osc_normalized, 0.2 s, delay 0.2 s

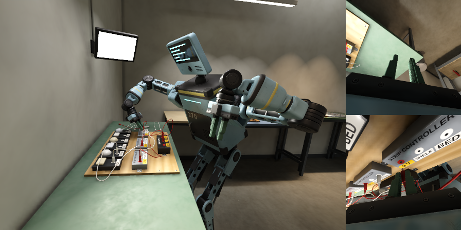R 385 -279 75, -39 52 -76, -80 -60 0, 11. L 367 419 244, 20 1 -98, -3 100 0, 27. Base. Camera 826 845 443, -51 -83 -21, -86 52 5

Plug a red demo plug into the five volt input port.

[0.002, -0.001, -0.043, 0.000, 0.000, 0.000, 1.00, 0.000, 0.000, 0.000, 0.000, 0.000, 0.000, 0.52, 0.000, 0.000, 0.000]
